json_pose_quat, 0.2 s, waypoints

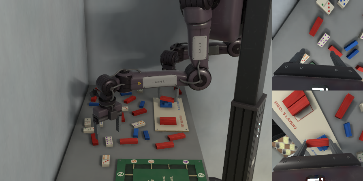R 277 -3 63, 0 0 -100, 100 7 0, 74. L 322 439 76, 0 0 -100, -34 -94 0, 90. Base. Camera -407 1426 813, 47 -78 -41, -85 -52 0
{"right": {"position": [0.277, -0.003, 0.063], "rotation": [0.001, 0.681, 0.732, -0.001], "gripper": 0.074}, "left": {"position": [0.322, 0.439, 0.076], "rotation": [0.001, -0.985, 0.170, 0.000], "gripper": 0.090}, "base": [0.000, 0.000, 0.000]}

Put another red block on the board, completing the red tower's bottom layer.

{"right": {"position": [0.249, 0.052, 0.057], "rotation": [-0.003, 0.583, 0.813, 0.000], "gripper": 0.064}, "left": {"position": [0.322, 0.440, 0.076]}}
